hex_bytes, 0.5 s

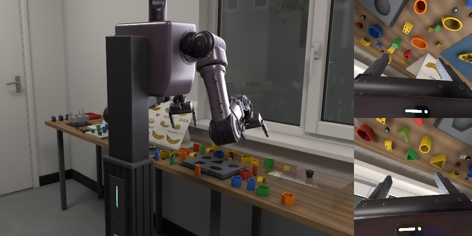R 368 388 1577, 47 78 41, -86 29 42, 96. L 42 381 1790, 20 95 24, -97 14 22, 106. Base. Camera 556, 0 19 98, 100 -1 0

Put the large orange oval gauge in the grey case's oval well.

650ACCC5D5DCB158835617B58579E76667C94077AB800800800
